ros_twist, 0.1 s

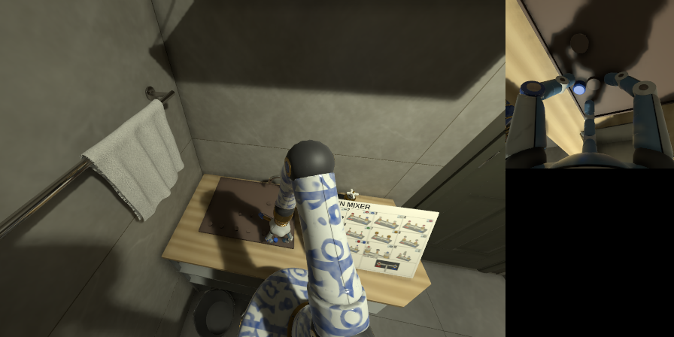R 394 116 23, -1 0 -100, 67 -74 -1, 51, tips 0 -34 147, 30 16 146, -29 16 146. Base. Camera 20 165 833, 70 13 -71, 18 -98 0

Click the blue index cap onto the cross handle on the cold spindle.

twist: {linear: {x: 0.015, y: -0.040, z: 0.001}, angular: {x: 0.00, y: 0.00, z: 0.00}}
gripper: {position: 0.052}
thumb: {thumb_x: 0.000, thumb_y: 0.000, thumb_z: 0.000}
index: {index_x: 0.000, index_y: 0.000, index_z: 0.000}
middle: {middle_x: 0.000, middle_y: 0.000, middle_z: 0.000}
cmd_vel: {linear: {x: 0.000, y: 0.000}, angular: {z: 0.00}}
